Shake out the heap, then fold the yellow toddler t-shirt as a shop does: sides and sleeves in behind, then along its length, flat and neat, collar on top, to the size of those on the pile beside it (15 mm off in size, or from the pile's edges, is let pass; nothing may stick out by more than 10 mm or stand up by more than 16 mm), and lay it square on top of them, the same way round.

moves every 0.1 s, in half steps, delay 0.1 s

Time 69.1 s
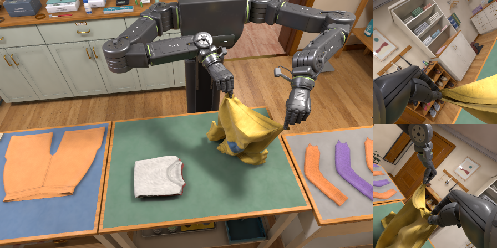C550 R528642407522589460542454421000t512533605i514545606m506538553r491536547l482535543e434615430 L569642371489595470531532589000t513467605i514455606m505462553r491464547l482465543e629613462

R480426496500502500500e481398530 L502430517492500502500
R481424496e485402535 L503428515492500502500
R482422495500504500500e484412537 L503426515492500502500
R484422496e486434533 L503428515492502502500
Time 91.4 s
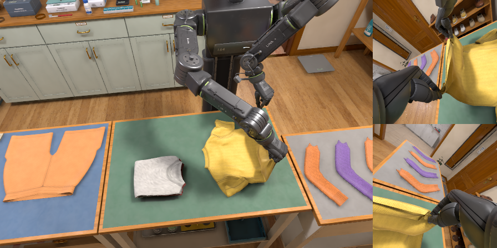C550 R569688369500600500593500462000t512533605i514545606m506538553r491536547l482535543e494629426 L567684429500600500434500575000t512467605i514455606m505462553r491464547l482465543e599581452

R501548503e504554500 L501550503e501552498
R501542503e504550500 L501542503e503548502
R501528503e503540499 L501528503e508536507
Re503520499
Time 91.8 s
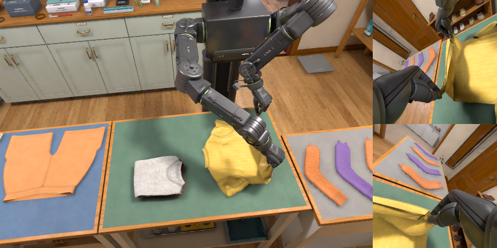C550 R569696369500600500593500462000t512533605i514545606m506538553r491536547l482535543e494638426 L567692429500600500434500575000t512467605i514455606m505462553r491464547l482465543e599590452

hold
L499500502
hold
hold
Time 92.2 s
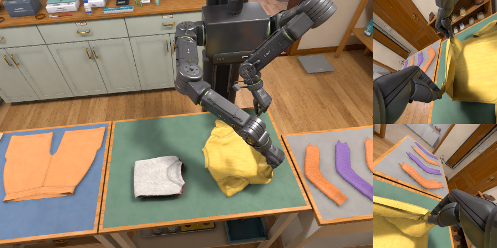C550 R569697369500600500593500462000t512533605i514545606m506538553r491536547l482535543e493640426 L568693429500600500434500575000t512467605i514455606m505462553r491464547l482465543e600592453

R499500502
hold
Re509486500 Le502502497
Re515468502
Re523452504
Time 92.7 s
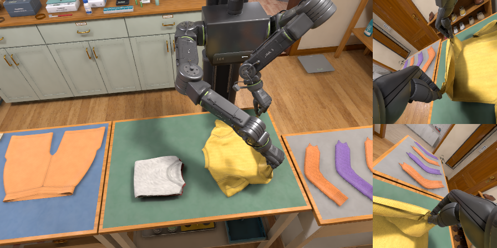C550 R569697369500600500593500462000t512533605i514545606m506538553r491536547l482535543e494639426 L567693429500600500434500575000t512467605i514455606m505462553r491464547l482465543e600592453

Re527452506
Re531458506
Re536462506
Re536468506 L501500503
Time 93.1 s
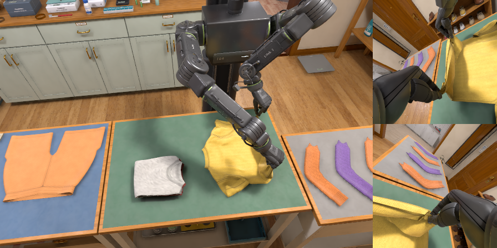C550 R569697369501600500593500463000t512533605i514545606m506538553r491536547l482535543e498631427 L567693429500600500434500575000t512467605i514455606m505462553r491464547l482465543e600592453

R511504501500504500500 L510506503e517512491
R522512501500508500500 L521514503500498500500e532526484
R530518500500510500500e530524500 L531522501e538530482
R534520501499510502500e528530499 L536524502500496500500
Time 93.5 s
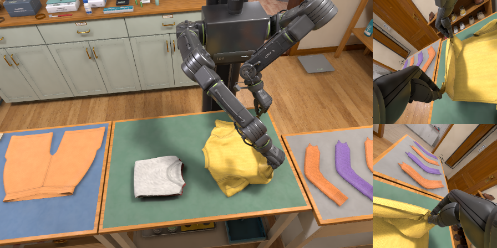C550 R570698369501600500592499461000t512533605i514545606m506538553r491536547l482535543e503627428 L569694429500600500433500575000t512467605i514455606m505462553r491464547l482465543e602594452

R534522501499510502500e530534500 L533526502499496502500
R534522501500510500500e531538501 L533524502
R530522500500512500500e529536502 L531524501500496500500e532528488
R530520499498512499500e528536504 L532524500e544538488
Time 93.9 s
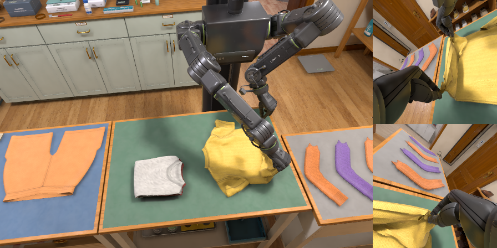C550 R576702368500600500589500455000t512533605i514545606m506538553r491536547l482535543e508632428 L575699429500600500432500573000t512467605i514455606m505462553r491464547l482465543e607598450

R530522499498512499500e529538505 L532526500e541540488
R531522497498510499500e534542505 L533526498498498499500
R529522498500510500500e536544509 L532526500e513514493
R528522499500510500500e537546511 L530526499500498500500e519520495
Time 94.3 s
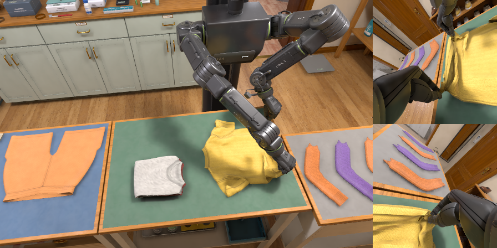C550 R582706368500600500586500449000t512533605i514545606m506538553r491536547l482535543e513637429 L581703428500600500431500572000t512467605i514455606m505462553r491464547l482465543e614603448

R528522499498510499500e536546513 L530526499500498500500
R529520498498510499500e540548518 L530526499
R529520498497512501500e547546522 L530526499500498500500
R526520498500512500500 L528528499
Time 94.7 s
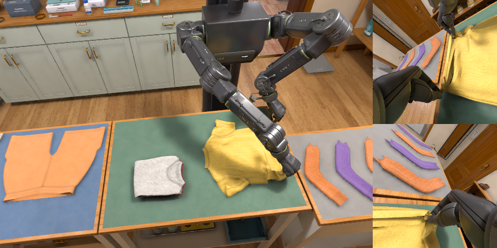C550 R587710367500600500583500444000t512533605i514545606m506538553r491536547l482535543e519645431 L586708428500600500430500571000t512467605i514455606m505462553r491464547l482465543e617606447

R525520500499512502500 L528528499500498500500
R521518503500512500500e579556555 L527528501498498499500
R514512508498510499500e563546542 L521520500
Rt503522491e532524525 Le510514499
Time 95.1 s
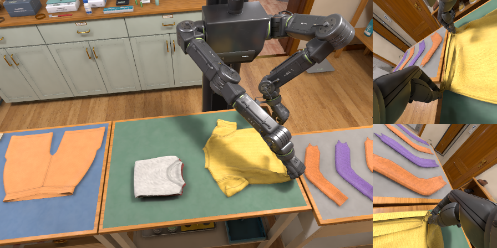C550 R592714366500600501579501438000t512533605i514545606m506538553r491536547l482535543e531654438 L591713427500600500429500571000t512467605i514455606m505462553r491464547l482465543e620610446

hold
hold
hold
hold
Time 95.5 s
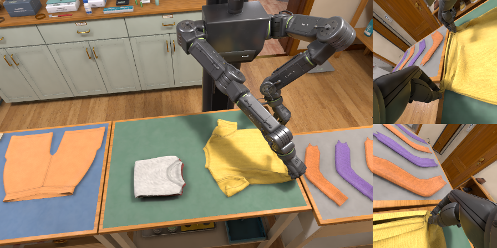C550 R593714366500600500577500436000t512533605i514545606m506538553r491536547l482535543e535656441 L593715427500600500429500570000t512467605i514455606m505462553r491464547l482465543e621612446

R497498505
hold
hold
hold
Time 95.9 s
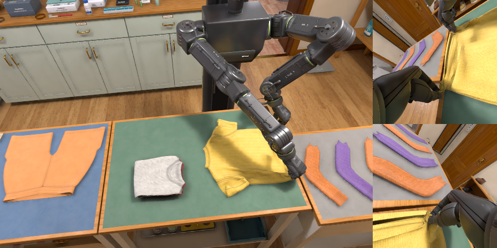C550 R593714366500600500577500436000t512533605i514544606m506538553r491536547l482535543e536657442 L593715427500600500429500570000t512467605i514455606m505462553r491464547l482465543e621612446

Rl500501500
Rt503515494i503485494m500499502r500500501l500500501 Lt502485494i503515494m500501502r500501501l500500501
Rt501501498i500499499m500499506r500499503l501499504 Lt501499498i501501498m500500505r500502505l500501502
Rt501491499i499510499r500498507l501497505 Lt500509499i499490499m500501508r500501505l501502506
Rt501489499i499513499m500500505r500499504l500499505 Lt500512499i499488499m500501507r500501504l500501504
Rt501489499i499513499m500500502 Lt499512500i498488500m500501503
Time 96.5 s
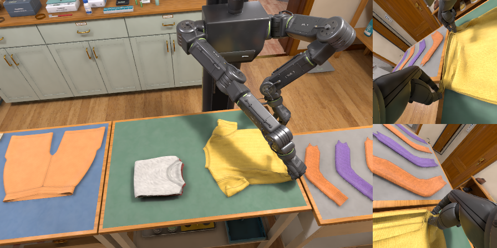C550 R593714366500600500577500436000t512531604i514546605m506537558r492535550l482533546e536657442 L593715427500600500429500570000t513468604i514453605m505463558r492465551l482466545e621612446

Rt500495500i499509500m500500502r500500502l500500502 Lt500505500i499495500m500500502r500500502l500500501
Ri500502500m500500502 Li500499500r500500502
Rt500502500i500501500m500500502r500499503 Li500501500
R495498504t501509498i501494499r500500501l500500499e477486480 Lr500500501l500500501
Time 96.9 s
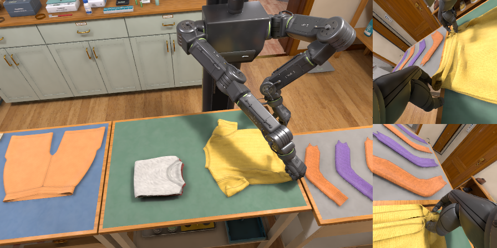C550 R593715366500600500577500436014t512521604i513559605m506537561r492534554l482533550e536657442 L593715427500600500429500570013t513478604i513443605m505464562r492466554l482466548e621612446

R497498505t502516496i502487497m500500497r500500498l501500498e467476473 L499496502r500500501
Rt502517495i502485496m500500497e469476474
R496494507i501489497l501500498 L497496501
R497494505t500505499i500496499m500500497r500500498l501500498 L498494503l501501501
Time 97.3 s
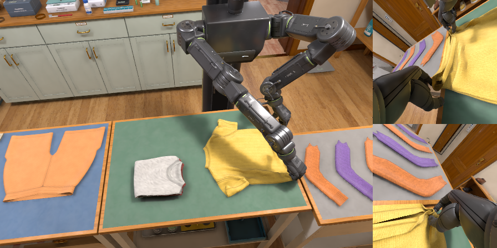C550 R593715366500600500577500436000t514534601i514549602m506537559r492534553l483533548e532654439 L593714427500600500429500570013t513478604i513443605m505464562r492466555l481466549e622611446

R497492505t500502500i500499500r500500498 L498494503
Rt500500501i500501501m500500497r500500498l500500498e513514510
R497494505t500499501i500501501m500500497r500500498
Rt500498501i500502501m500500499r500501498l500501499 L499498502
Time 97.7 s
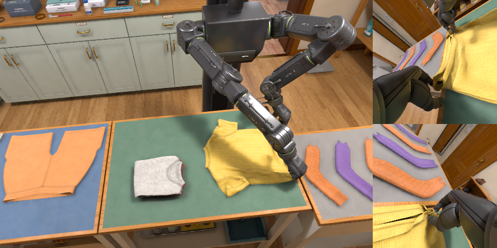C550 R594714366500600500577500437000t513533603i514550604m506537556r492534551l483533546e531653438 L593714427500600500429500570013t513478604i513443605m505464562r492466555l482467550e622611446

Ri499502501m500500501r500501499l500501500
R495498504m500500502r500501501
Rt499498501m500500503r500500502l500500502 L497498501
Ri500501500r500500502
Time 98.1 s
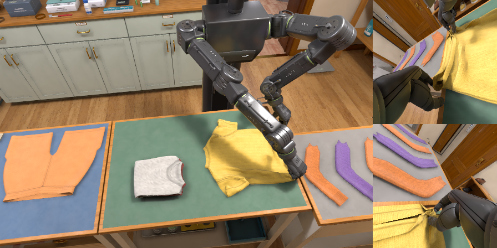C550 R593714366500600500577500436000t513532603i513552605m506537556r492534550l482534545e532654439 L593714427500600500429500570013t513478604i513443605m505464562r492466555l482467550e622611446

Rm500500503r500500502l500500502
hold
Rr500500502
Rm499500501l500499501
L496498503
Rm500500501
hold
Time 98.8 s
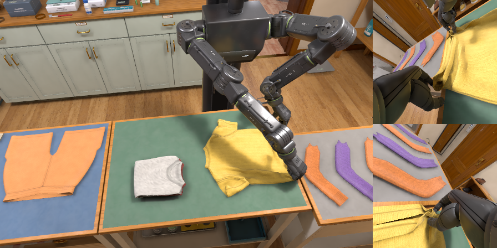C550 R593714366500600500577500436003t512530604i513553605m505537560r492534554l482533548e532654439 L593714427500600500429500570013t513478604i513443605m505464562r492466555l482467550e622611446

hold
R489474508500502500500 L495476502500506500500t500503500i500497500
R480450512t500497500i499502500m500500501r500500501l501500501 L493454501500512500500t500507500i500493500
R466430520499506502500t500490501i499507501 L491436500501518498500
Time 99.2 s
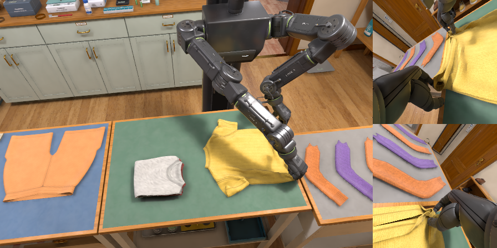C550 R593712366500600500577500436003t512530604i513553605m506537561r492534554l482533549e531653438 L593712427500600500430500572015t513480604i513441605m505463562r492466555l482467550e622610447

R453424527500512500500t500486500i499510500m500500502l500500501e411396462 L491434500501522498500
R441424531502516501500t500488500i500508500r500500501l500500501e409404474 L492438498500526500500e537464541
R431428533503518499500e404416483 L493442496500528500500e547476540
R425430536503518499500e400428490 L493448492500528500500
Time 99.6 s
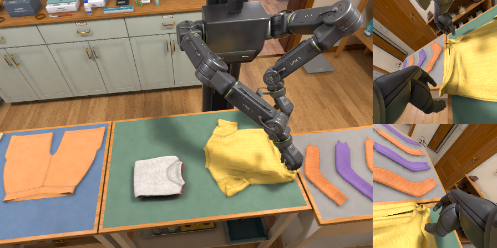C550 R585699370499600499572500431021t512516605i512563605m506536563r492534555l482533550e514634430 L591701427500600500441500580023t513485604i512436605m505463562r492466555l482467550e626601453

R417434538502520501500e395442496 L494452490500528500500
R413438541500520500500e390462500 L494456490500530500500e544490536
R411442540500520500500e394466505 L496456491500530500500e554504535
R413444541500518500500 L496458491500528500500e559514533
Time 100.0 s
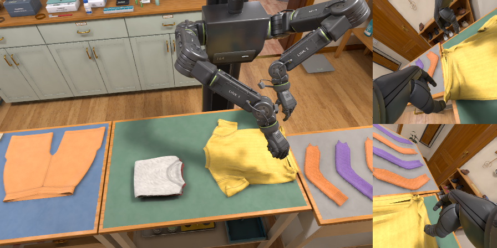C550 R571688376500600499563500423023t512515604i512564605m506536563r492534556l482533550e496622429 L590692425500600500456500590023t513485604i512436605m505463562r492466555l482467550e633598460

R416448540502518501500 L499460490500526500500e554518530
R417450543502520501500 L498462492500524500500e552522529
R417452543502520501500 L498462492500524500500e549524527
R416454545502520501500 L498462492500524500500e545526525
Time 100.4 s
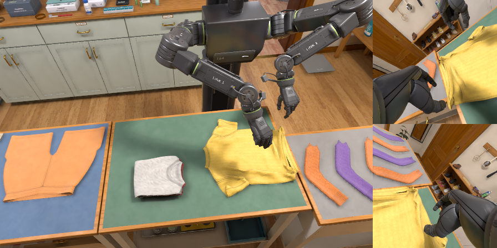C550 R557679383500600499554499416023t512515604i512564605m506536563r492534556l482533550e480614432 L590685423500600501471499596023t513485604i512436605m505463562r492466555l482467550e643600466

R413456545502518501500 L497462489499524502500e538520526
R415458546502518501500 L497464489497524501500e532516525
R412460547502520501500 L497464489497524501500e531520522
R413460550502520501500 L499466490500524500500e528522520
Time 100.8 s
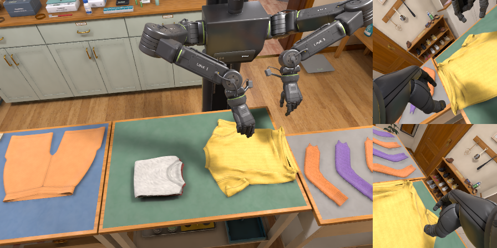C550 R542672390500600499544499410023t512515604i512564605m506536563r492534556l482533550e466607439 L590679421500600500485500599023t513485604i512436605m505463562r492466555l482467550e650604471

R411464549502520501500 L499468490500524500500
R410466551503518502500 L500470488500524500500
R410470551503518502500 L500470488500524500500
R421474548502516501500 L499474490500520500500
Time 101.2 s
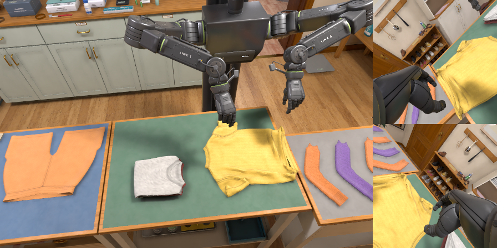C550 R526666398500600499533499406023t512515604i512564605m506536563r492534556l482533550e452605448 L590673419500600501500499600023t513485604i512436605m505463562r492466555l482467550e654606474

R448484531502512501500
hold
hold
hold
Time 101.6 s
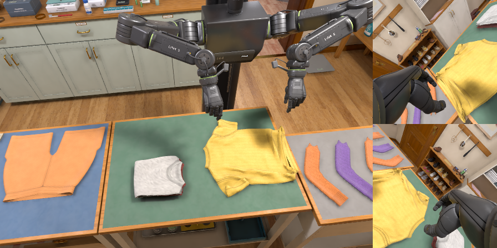C550 R518663403500600500527500404023t512515604i512564605m506536563r492534556l482533550e443606455 L589671417501600501507499600023t513485604i512436605m505463562r492466555l482467550e655606476

R501498503
L501498503
hold
R498498503
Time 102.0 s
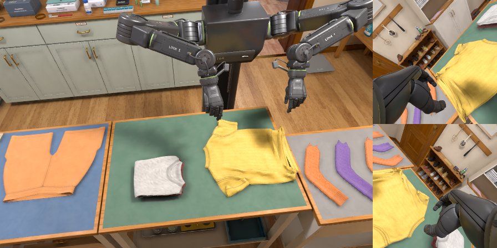C550 R518663403500600500527500404023t512515604i512564605m506536563r492534556l482533550e443605455 L590671417500600501507499600023t513485604i512436605m505463562r492466555l482467550e655606476

hold
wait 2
R495512472500496500500t500503500i500499500e509504489 L465506506500508500500t500498500i500501500
R492524441500492500500t501509499i501493499m500500499r500500499l500500499e513512477 L432514508500514500500t501493499i501506499m500500499r500500499l500500499
R488536418499490502500t500504500i500497500r500499500l500501500e518522467 L408522508500518500500t500499500i500501500m499500500r500501500l500499500
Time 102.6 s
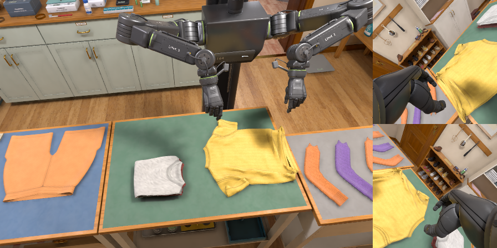C550 R518663402500600500527500404022t512515604i512564605m506536563r492534556l482533550e443606455 L589671417500600501508499600023t513485604i512436605m505463562r492466555l482467550e655606476

R489540414498490499500t500499500i500501500m499500500l500500501e522526464 L403526506499520502500t500495500i500505500l500500499
R490542419498490499500l500500501 L405528507499520502500t500502501i500498501m500500501r500500501l500500501
R495542426498490499500t500497500 L407528507499520502500
R497544432497490501500 L410532509499520502500t500503500e431510439
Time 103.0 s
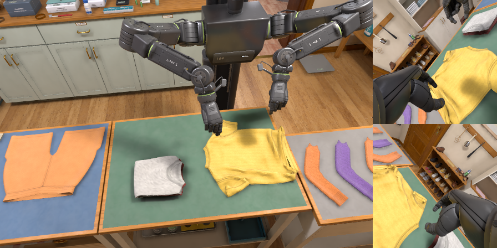C550 R516670387500600501533501406019t512518604i513562605m505536562r492533556l482533551e446609450 L572676418501600500519500598016t513481604i513440605m505464562r492467555l482467550e644604464

R499548436497490501500 L409534507499520502500e427512441
R501550441497492501500 L410536505499518502500e425516445
R505550446498492499500 L409538502499518502500e424522447
R508550449498494499500 L408540501499516502500e418526450
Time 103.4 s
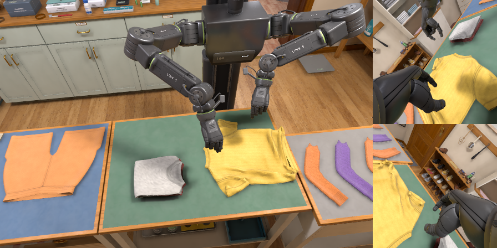C550 R516678375499600501539501408021t512516604i513563605m505536562r492533556l482533551e451614443 L556682419501600500530500595020t513483604i513438606m505463563r492466556l482467550e631605454

R511552451498494499500 L404542499499514502500
R514554455498494499500 L401544497499514502500
R514556458498494499500 L401548497499514502500
R516558463497494501500 L409552500499514502500
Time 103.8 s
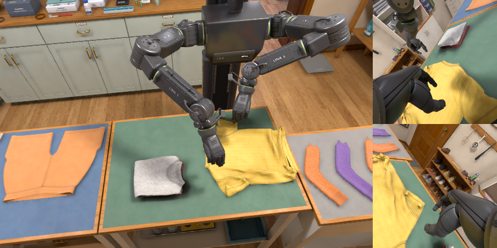C550 R517688366500600501542501409021t512516604i513563605m505536562r492533556l482533551e456621438 L539689418501600500539500592021t513484604i513438606m505463563r492466556l482467550e616610445

R518562469497496501500 L420558499499514502500
R516568479497496501500e536542477 L438562500499514502500e450570475
R514574487498496499500e531542481 L457568499499512502500e466578479
R509582496 L477578501e485588482
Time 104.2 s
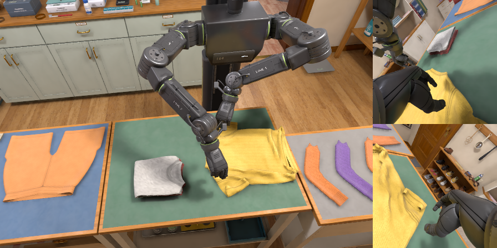C550 R520699360500600500545500411021t512516604i513563605m505536562r492533556l482533551e462628433 L524699418500600501547499588021t513484604i513438606m505463563r492466556l482467550e603620439

R509584500 L488584500e496600486
R505562503e515546490 L497564501
Re504530497 L502534501497500501500
hold
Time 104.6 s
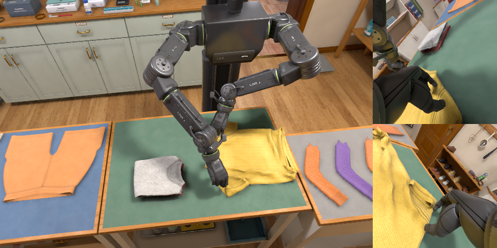C550 R521713359500600500546500411021t512516604i513563605m505536562r492533556l482533551e466635431 L521712417500600501550499587021t513484604i513438606m505463563r492466556l482467550e601635437

R500498504
hold
hold
hold
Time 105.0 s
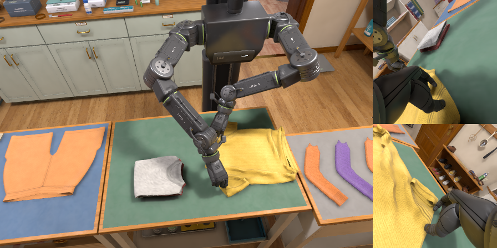C550 R521714359500600500546500411021t512516604i513563605m505536562r492533556l482533551e466637431 L521714417500600500550500587021t513484604i513438606m505463563r492466556l482467550e601636437

R503500502 L503498502
L504498500
hold
R503498502
hold
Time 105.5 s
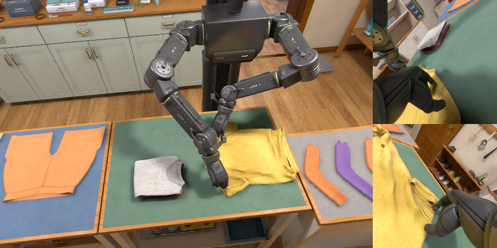C550 R522714359500600500546500411021t512516604i513563605m505536562r492533556l482533551e466637431 L521714417500600500550500587021t513484604i513438606m505463563r492466556l482467550e601636437

hold
R501498503
hold
R501502503 L501502503
R501506503 L501506503
R501510503 L501508503
R501510503 L503508502
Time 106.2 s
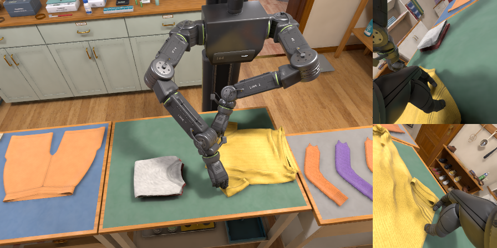C550 R522715359500600500546500411021t512516604i513563605m505536562r492533556l482533551e466638431 L521714417500600499550501587021t513484604i513438606m505463563r492466556l482467550e601637437

L503506502
R503504504 L503504502
L501504503
R501504503
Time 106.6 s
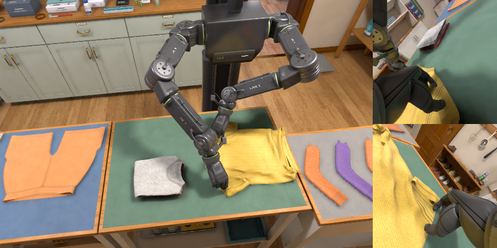C550 R522715359500600500546499411021t512516604i513563605m505536562r492533556l482533551e467638431 L522716417500600499550501587021t513484604i513437606m505463563r492466556l482467550e601638437

Ri500500501
L502502501
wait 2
Ri500498500 Lt500499500i500502499
R501504503498500499500t501505501i500494500 L502502501499500502500t500495500i500506499
R501504503494500499500 L501502503495500504500i500505500
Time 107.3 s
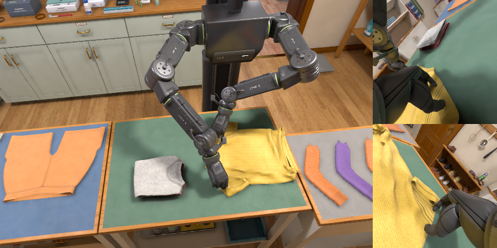C550 R522715359500600499546499411021t512516604i513562606m505536562r492533556l482533551e467638431 L521716417500600499549501587021t513484604i513437605m505463563r492466556l482467550e601638437

R500504504t500505500i500493500 L501502503494500503500
Rt500508499i500493499 L502502501t500495500i500504500
Ri500493499 Li500505500
R500504500t501502500i501494500 Lt500495500i500505500
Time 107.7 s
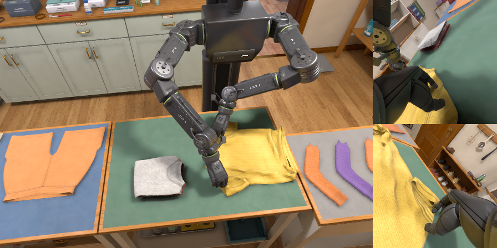C550 R522715359501600497546497411015t512518605i513555606m505536562r492533556l482533551e466638431 L521716418498600497549504587016t512481605i513442605m505463563r492466556l482467550e602639437

Lt500494500i500505500
Ri501495500 L500502500t500494500i500505500
R502504501i500494500 Lt500493499i500505500
Ri500494500 L500502500t500492499i500505500
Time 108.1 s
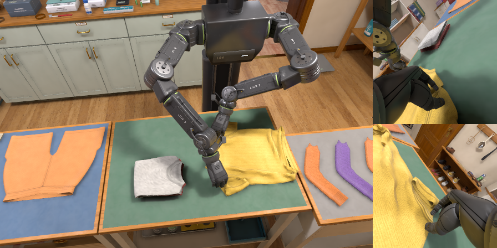C550 R522715359501600497546497411011t512519605i514549606m505536562r492533556l482533551e466638431 L522715417498600497549503587011t512479605i513448606m505463563r492466556l482467550e602639437

Ri500493499 Li501506500
R501502503i501493498 Lt501494500i501506500
Rt501510498i501493497l500500499 Lt500494500i501507499
Rt502517496i502489495m501500497r500500498l500500498 Lt500494500i501508498
